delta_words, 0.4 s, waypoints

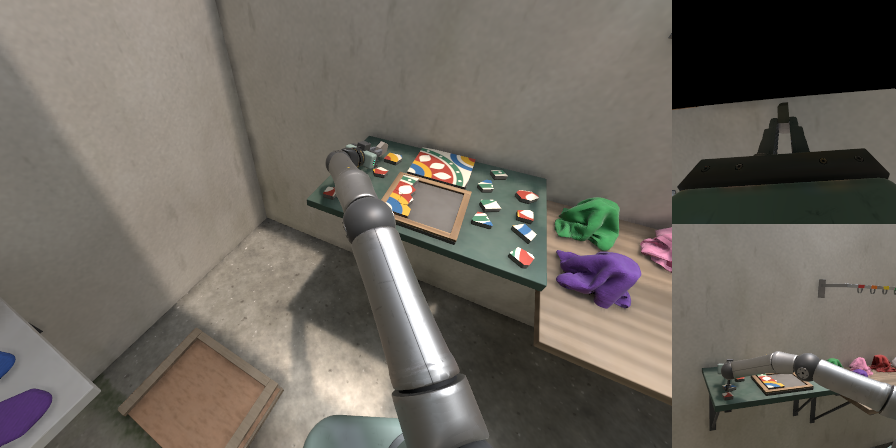R 144 502 889, 62 24 75, -77 -1 64, 15. Camera 560, 0 70 72, 100 0 0

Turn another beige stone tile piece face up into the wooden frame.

R up 8 tipaway 0 close 8
